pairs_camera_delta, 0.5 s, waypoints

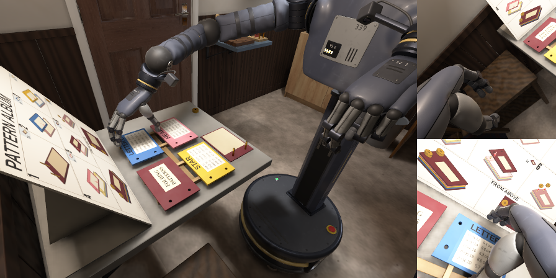R -207 -10 641, 2 84 54, -81 33 -49, 96, tips 15 -16 120, 21 106 123, 4 107 124, -13 109 120, -28 106 101. L 225 -1 368, -4 79 62, 86 -29 42, 37, tips 15 -21 125, 24 -72 126, 6 -73 125, -10 -40 66, -21 -39 60. Base. Camera 451, 4 -79 -61

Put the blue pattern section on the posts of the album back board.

R: position x=-1 y=+18 z=+11 rotation rx=+0.2 ry=+0.1 rz=+0.7 thumb thumb_x=+0 thumb_y=+2 thumb_z=+2 index index_x=+0 index_y=+2 index_z=-1 middle middle_x=+0 middle_y=+1 middle_z=-1 ring ring_x=+0 ring_y=+0 ring_z=+0 | L: position x=+0 y=+0 z=+0 rotation rx=+0.0 ry=+0.0 rz=+0.0 grip=-7 thumb thumb_x=+0 thumb_y=-1 thumb_z=+0 index index_x=+0 index_y=+2 index_z=+0 middle middle_x=+0 middle_y=+2 middle_z=+0 ring ring_x=+0 ring_y=-1 ring_z=+0 little little_x=+0 little_y=+0 little_z=+1 | base forward=+0 left=+0 turn_left=+0.0
